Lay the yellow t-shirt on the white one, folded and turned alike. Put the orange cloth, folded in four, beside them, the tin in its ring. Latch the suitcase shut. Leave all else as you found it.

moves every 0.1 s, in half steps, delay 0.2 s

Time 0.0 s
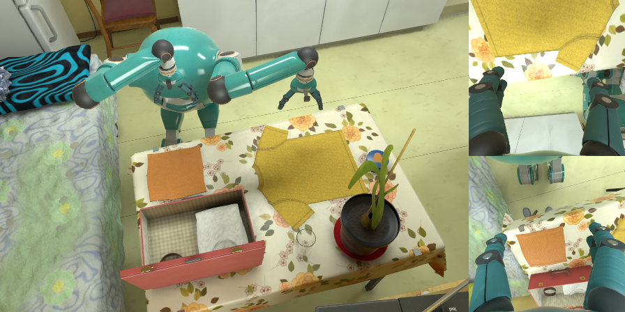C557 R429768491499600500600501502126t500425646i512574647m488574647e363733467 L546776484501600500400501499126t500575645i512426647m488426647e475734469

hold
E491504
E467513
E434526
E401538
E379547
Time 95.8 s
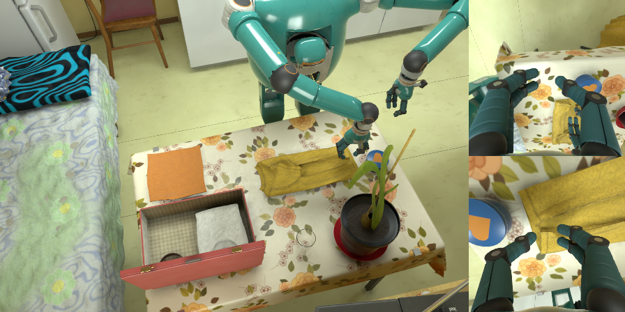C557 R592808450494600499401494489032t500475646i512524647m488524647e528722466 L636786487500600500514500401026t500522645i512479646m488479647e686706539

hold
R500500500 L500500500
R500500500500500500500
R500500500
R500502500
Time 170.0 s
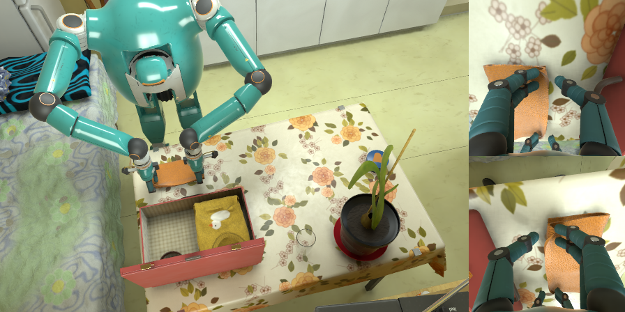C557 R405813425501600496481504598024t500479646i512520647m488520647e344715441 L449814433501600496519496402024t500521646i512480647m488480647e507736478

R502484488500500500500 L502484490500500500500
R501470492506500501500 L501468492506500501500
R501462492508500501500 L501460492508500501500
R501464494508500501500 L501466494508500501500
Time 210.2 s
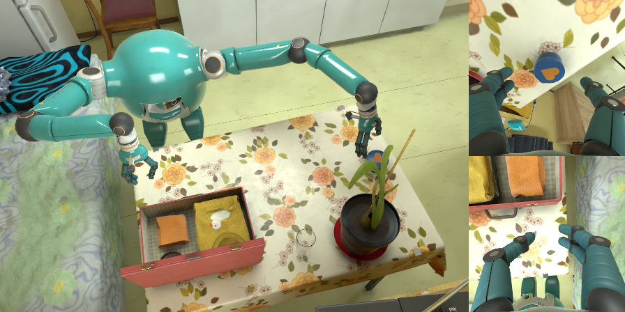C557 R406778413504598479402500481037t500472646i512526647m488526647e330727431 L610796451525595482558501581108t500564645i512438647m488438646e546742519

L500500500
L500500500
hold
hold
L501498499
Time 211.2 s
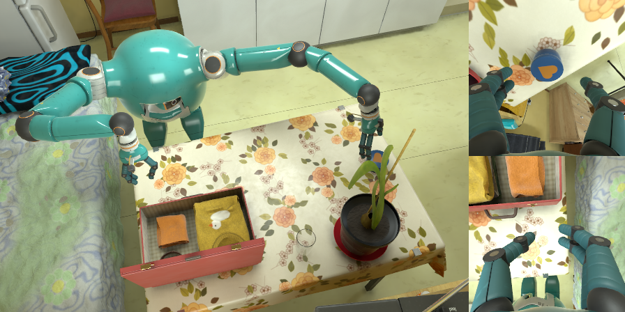C557 R406778413504598479402500481037t500472646i512526647m488526647e330727431 L611796451525595482556500583108t500564645i512438647m488438646e546743518

L525542483t500496501i500503501m500503501
L523540486t500489501i500509501m500509501
L520538489t500503500i500501500m500501500
L517536491t500495500i500506500m500506500e493520467
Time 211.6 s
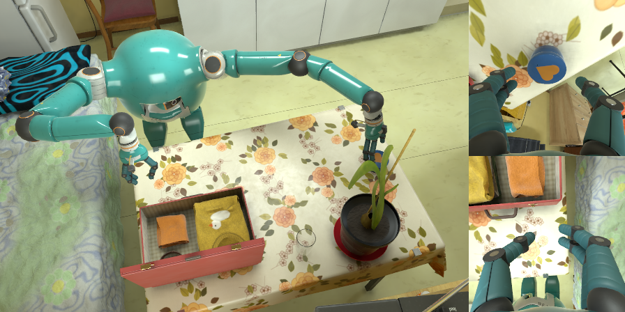C557 R406778413504598479402500481037t500472646i512526647m488526647e330727431 L616804448525595482556501583095t500556647i512444647m488444647e546750509

L514536491t500506499i500496499m500496499
L510534493
L504522496
L501506499
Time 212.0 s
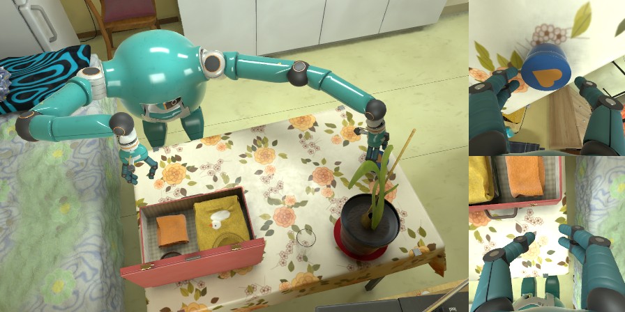C557 R406778413504598479402500481037t500472646i512526647m488526647e330727431 L619812446525595482556501583096t500557646i512444647m488444647e545755503

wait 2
L500502500t500494500i500504500m500504500
L500504500i500505500m500505500
Li500505500m500505500
Li500505500m500505500
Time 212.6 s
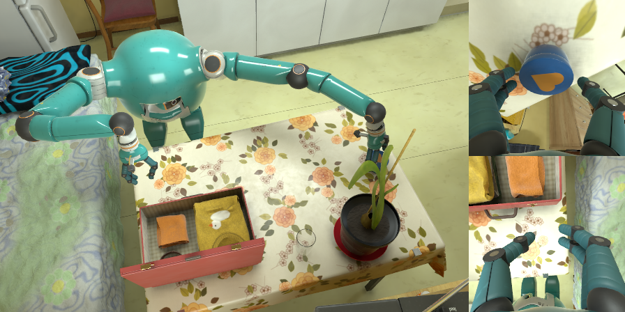C557 R406778413504598479402500481037t500472646i512526647m488526647e330727431 L619813446525595482556500583095t500556646i512444647m488444646e545755502

Li500505500m500505500
Lt500499500i500505500m500505500
Lt500497500i500505500m500505500
Lt500496500i500505500m500505500
Lt500496500i500505500m500505500
Lt500496500i500505500m500505500
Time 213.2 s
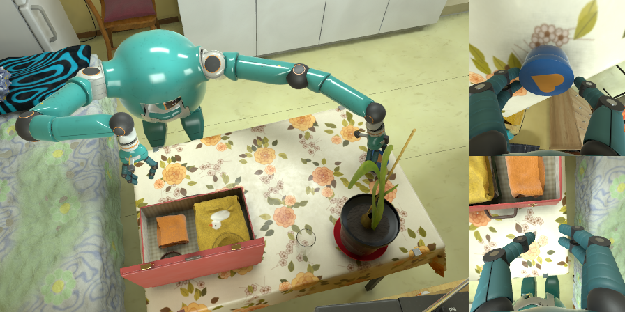C557 R406778413504598479402500481037t500472646i512526647m488526647e330727431 L619813446525595482556500583082t500552646i512452646m488453646e545755502

Lt500501500i500501500m500505500
Lt500498500i500502500m500502500
Lt500490500i500507500m500506500
Lt500483499i500512499m500510499
L500498500t500481499i500514499m500513499
L500490500t500481498i500515499m500515499
L499480501t500481498i500516499
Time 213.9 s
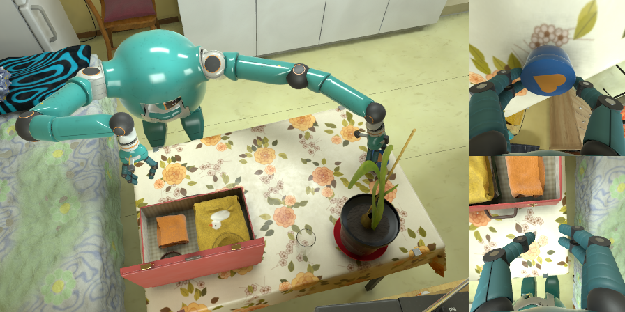C557 R406778413504598479402500481037t500472646i512526647m488526647e330727431 L619813446525595482556500583075t500549646i512455646m488457646e545755502

L494466503500502500500
L487456501500508500500
L480456503500510500500
L473458504500510500500
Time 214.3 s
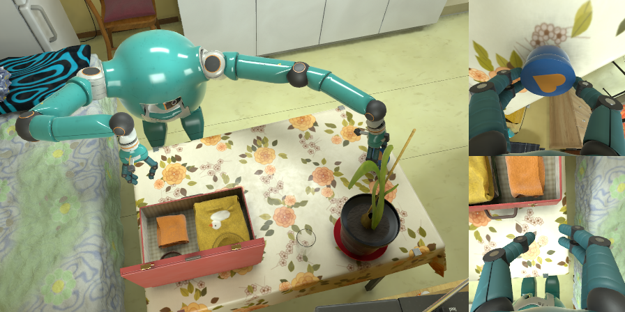C557 R406778413504598479402500481037t500472646i512526647m488526647e330727431 L618808446525595482557500582074t500548645i512456646m488458647e545752505

L465460504500510500500
L456462504500510500500
L451466504500508500500
L445468504499508501500
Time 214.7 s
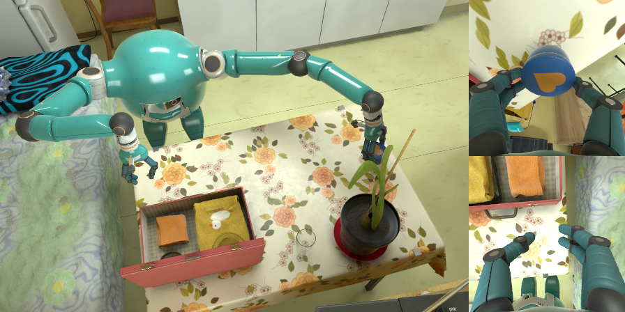C557 R406778413504598479402500481037t500472646i512526647m488526647e330727431 L612799447524595480564500577074t500548645i512456646m488458647e546745515

L439470501500510503500
L435472503501510501500
L429474503500510500500
L425476502499510501500
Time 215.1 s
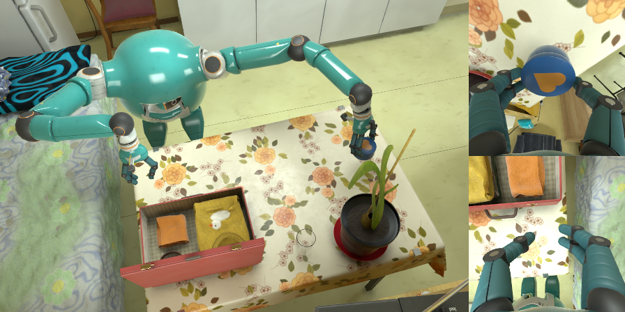C557 R406778413504598479402500481037t500472646i512526647m488526647e330727431 L599792448522595478569500572073t500548645i512456646m488458647e545737525

L421478500499510501500
L418480500501510501500
L414484499501510501500e492484525
L412486497499510501500e494490523
